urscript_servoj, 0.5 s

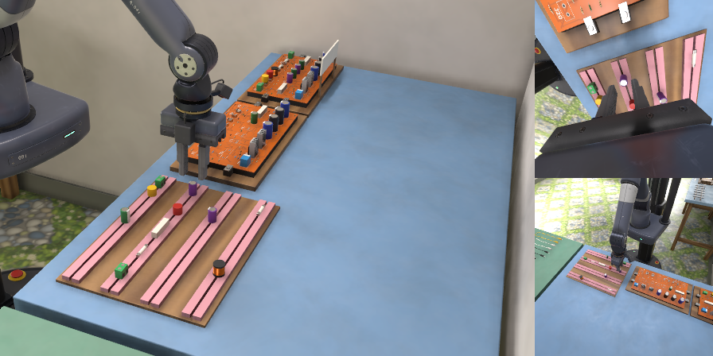R joints -15 42 95 0 42 94, 473 113 61, 0 0 -100, 98 20 0, 29. Torso joints 514. Base. Camera 1107 -740 696, -41 75 -52, 85 52 6
servoj([-0.2662, 0.7372, 1.6637, -0.0036, 0.7387, 1.6391])
rq_move(189)
set_torso([0.514])
set_base([0.000, 0.000, 0.0000])

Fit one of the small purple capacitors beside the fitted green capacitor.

servoj([-0.2662, 0.8217, 1.6589, -0.0026, 0.6687, 1.6386])
